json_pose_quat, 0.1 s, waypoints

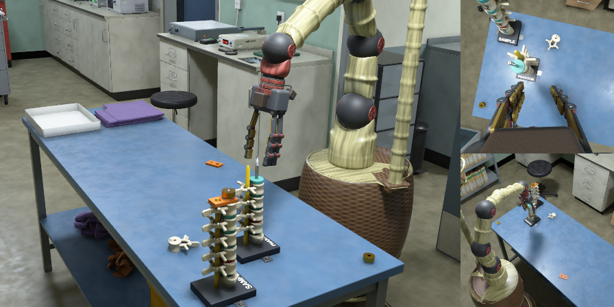R 477 328 237, 18 10 -98, 51 -86 0, 62. Base. Camera 922 1626 749, -25 -90 -35, -96 26 2
{"arm": {"position": [0.477, 0.328, 0.237], "rotation": [0.028, -0.960, -0.260, -0.099], "gripper": 0.062}, "base": [0.000, 0.000, 0.000]}

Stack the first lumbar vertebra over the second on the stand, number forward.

{"arm": {"position": [0.508, 0.292, 0.224], "rotation": [0.043, -0.902, -0.420, -0.089]}, "base": [0.000, 0.001, -0.001]}
